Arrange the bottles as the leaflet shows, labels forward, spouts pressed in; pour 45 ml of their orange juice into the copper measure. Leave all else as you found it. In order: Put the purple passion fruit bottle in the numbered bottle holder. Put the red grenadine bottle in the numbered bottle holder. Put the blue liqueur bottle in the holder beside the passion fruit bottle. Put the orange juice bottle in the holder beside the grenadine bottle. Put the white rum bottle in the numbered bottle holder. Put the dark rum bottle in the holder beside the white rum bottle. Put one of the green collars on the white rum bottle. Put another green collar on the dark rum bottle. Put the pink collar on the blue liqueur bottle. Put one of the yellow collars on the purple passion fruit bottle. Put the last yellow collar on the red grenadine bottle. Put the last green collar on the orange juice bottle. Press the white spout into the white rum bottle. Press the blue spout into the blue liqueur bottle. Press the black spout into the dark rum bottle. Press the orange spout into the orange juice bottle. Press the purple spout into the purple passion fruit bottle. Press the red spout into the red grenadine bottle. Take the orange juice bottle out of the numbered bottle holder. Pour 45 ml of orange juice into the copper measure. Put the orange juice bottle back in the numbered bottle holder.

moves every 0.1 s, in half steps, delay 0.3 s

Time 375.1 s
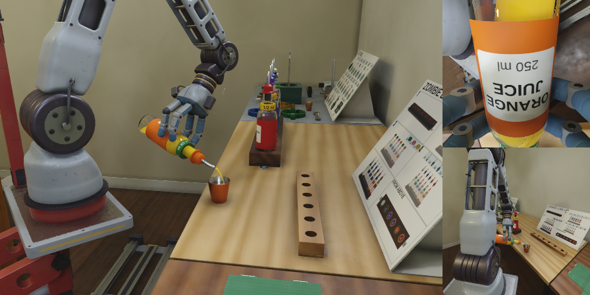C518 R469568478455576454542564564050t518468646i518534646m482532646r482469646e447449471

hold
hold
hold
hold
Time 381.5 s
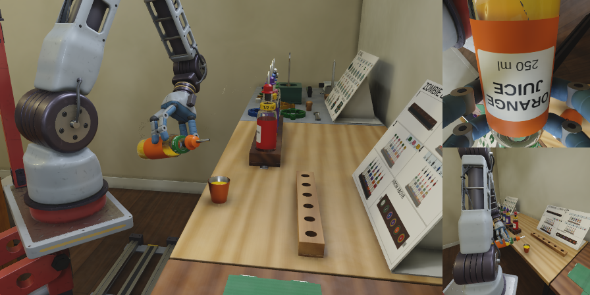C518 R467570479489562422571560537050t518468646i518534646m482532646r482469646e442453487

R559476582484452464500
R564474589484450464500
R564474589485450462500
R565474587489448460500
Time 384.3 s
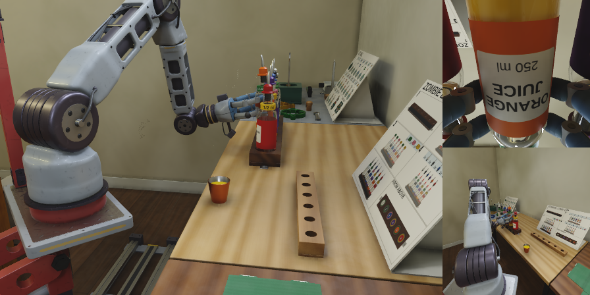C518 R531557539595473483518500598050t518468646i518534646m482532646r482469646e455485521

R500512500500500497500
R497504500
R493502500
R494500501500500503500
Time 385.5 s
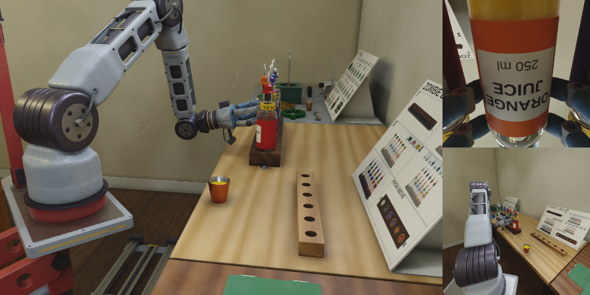C518 R533565538596479482518500598050t518468646i518534646m482531646r482469646e457489523

hold
R500502500t500528491i500458482m500461484r500538485
Rt500510498i500484497m500485497r500514497
Rt500499500i500500501m500500501r500500501
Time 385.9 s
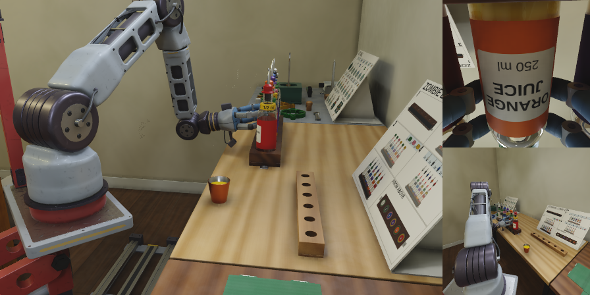C518 R534567538597482482518500598050t518468646i518534646m482532646r482469646e458489523

Rr500499500
Ri500500499m500500499
Rt500500499i500500499m500500499
R498502499t500499499i500501499m500501499r500499499
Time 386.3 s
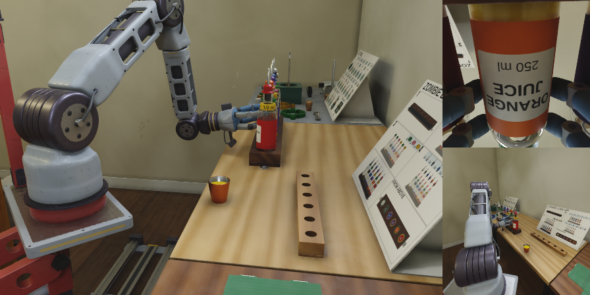C518 R534567538597482482518500598054t519466646i518536647m482534647r482467647e458489523

R492500501t500498500r500499500
R480500503r500498500
R462500507t500500501r500499500
R445496512t500501500
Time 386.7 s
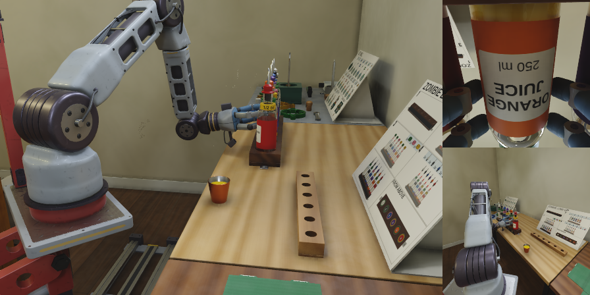C518 R534567538597482482518500598057t519465645i518537646m482535646r482467646e457489523

R432486515r500499500
R429474515t500499500i500499500m500501500
R432466512m500501501r500498501
R439462512
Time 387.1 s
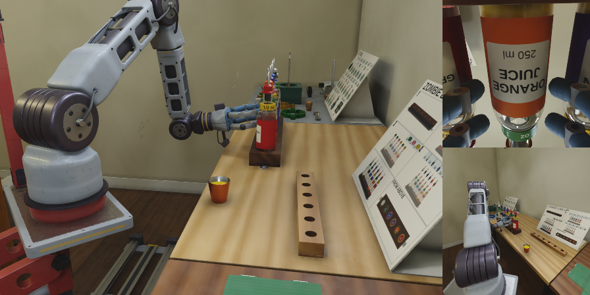C518 R525566540597482482518500598057t519465646i518537646m482535646r482466646e450487525

R454472509
R471482506
hold
R496496502
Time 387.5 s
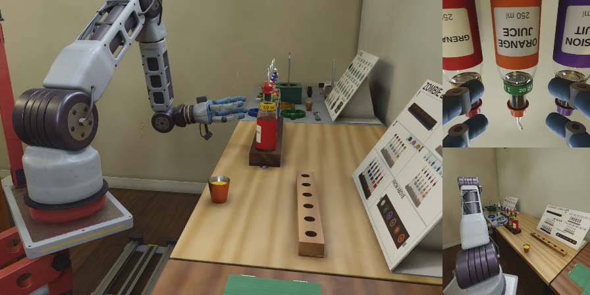C518 R512560542597482482518500598057t519464646i518537646m482536647r482464647e440481525

hold
R500500500
hold
hold
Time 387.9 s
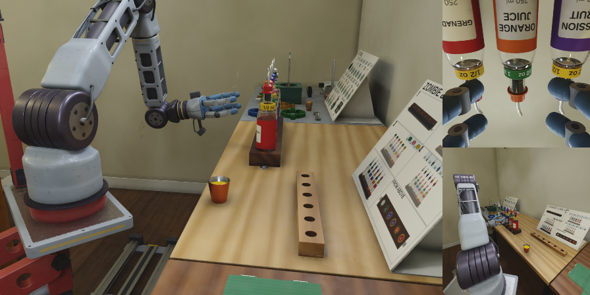C518 R509558542597482482518500598057t519464646i518537646m482536647r482463647e439480524

hold
hold
hold
hold
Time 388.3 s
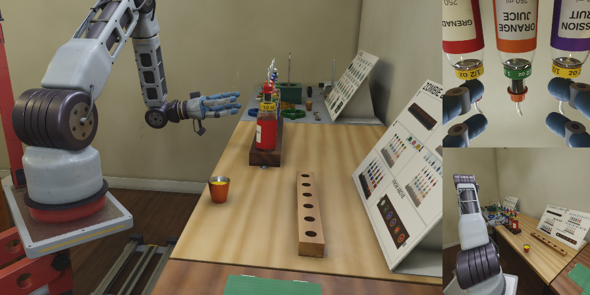C518 R509558542597482482518500598057t519464646i518537646m482536647r482463647e439480524

hold
hold
hold
hold
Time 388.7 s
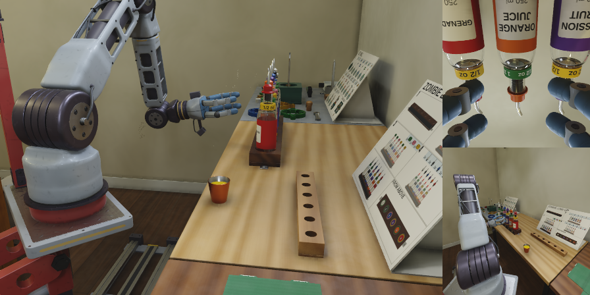C518 R509558542597482482518500598057t519464646i518537646m482536647r482463647e439480524

hold
hold
hold
hold
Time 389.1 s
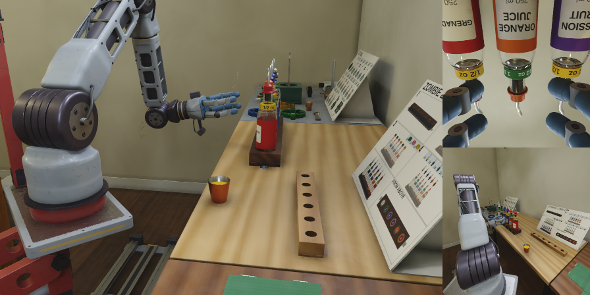C518 R509558542597482482518500598057t519464646i518537646m482536647r482463647e439480524

hold
hold
hold
hold
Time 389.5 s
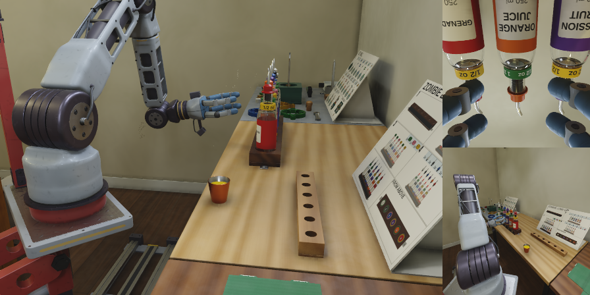C518 R509558542597482482518500598057t519464646i518537646m482536647r482463647e439480524

done
